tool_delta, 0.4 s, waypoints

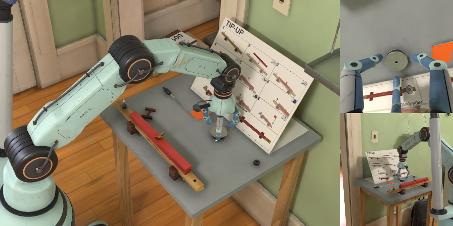R 174 1233 1253, 0 100 0, 16 0 99, 69, tips 0 -42 147, 36 21 146, -36 21 147. Base. Camera 1274, 0 68 73, 100 0 0

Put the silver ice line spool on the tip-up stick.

R499500526500500500501t500499500i500500500m500500500
